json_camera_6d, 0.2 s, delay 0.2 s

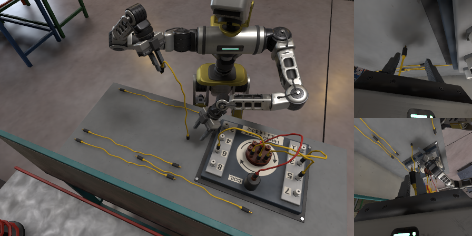R -66 -206 914, 39 78 49, 70 -60 40, 15. L 109 70 1120, -44 67 59, 37 74 -56, 65. Base. Camera 1033, -5 -59 -80
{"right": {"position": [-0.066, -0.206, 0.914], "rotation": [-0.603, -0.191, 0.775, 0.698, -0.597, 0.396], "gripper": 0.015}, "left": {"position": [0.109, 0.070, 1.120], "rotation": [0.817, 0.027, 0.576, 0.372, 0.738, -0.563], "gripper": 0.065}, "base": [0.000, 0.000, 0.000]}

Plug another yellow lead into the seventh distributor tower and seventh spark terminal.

{"right": {"position": [-0.066, -0.206, 0.914], "rotation": [-0.602, -0.190, 0.776, 0.698, -0.597, 0.396], "gripper": 0.000}, "left": {"position": [0.084, 0.081, 1.159], "rotation": [0.791, 0.051, 0.609, 0.373, 0.749, -0.547], "gripper": 0.047}, "base": [0.000, 0.000, 0.000]}
